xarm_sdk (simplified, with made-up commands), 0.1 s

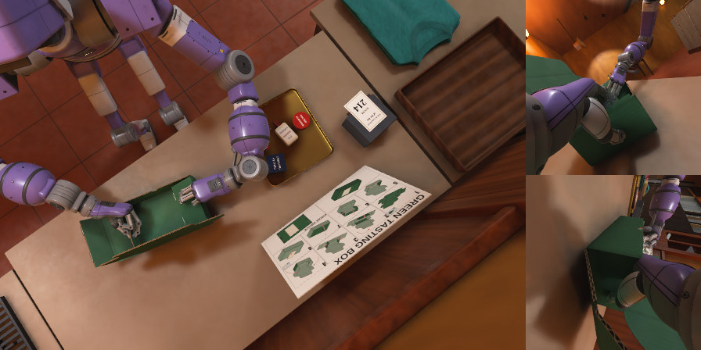R 550 -114 47, 89 -1 -46, 1 100 1, 0, tips 14 39 123, 23 50 125, 6 50 124, -10 43 55. L 521 102 56, 0 -56 -83, 4 83 -56, 54, tips 15 -15 124, 24 -84 125, 6 -84 125, -10 -41 65. Base. Camera 711 245 1179, -14 6 -99, 42 91 0
right.set_servo_cartesian([550.0, -114.5, 46.9, 178.9, 62.8, 178.4])
right.set_gripper_position(0)
right.move_thumb(14.2, 39.0, 123.5)
right.move_index(23.4, 50.4, 125.3)
right.move_middle(6.3, 50.2, 123.7)
right.move_ring(-9.9, 43.1, 55.3)
left.set_servo_cartesian([521.4, 102.4, 56.3, -146.2, 1.2, 178.0])
left.set_gripper_position(480)
left.move_thumb(15.4, -14.7, 124.4)
left.move_index(23.8, -83.7, 125.2)
left.move_middle(5.7, -84.1, 125.3)
left.move_ring(-10.1, -41.5, 64.8)
base.move(0.0, 0.0, 0.0)

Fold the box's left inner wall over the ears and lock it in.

right.set_servo_cartesian([550.0, -116.8, 35.6, 180.1, 63.7, 179.4])
right.set_gripper_position(5)
right.move_thumb(21.6, 79.2, 98.4)
right.move_index(17.3, 29.1, 113.8)
right.move_middle(3.8, 31.5, 112.0)
right.move_ring(-9.9, 43.2, 55.3)
left.set_servo_cartesian([520.8, 103.7, 45.7, -149.2, -0.2, 177.9])
left.set_gripper_position(442)
left.move_thumb(15.4, -18.6, 124.4)
left.move_index(23.6, -82.6, 125.2)
left.move_middle(6.0, -83.2, 125.2)
left.move_ring(-10.0, -40.6, 66.2)
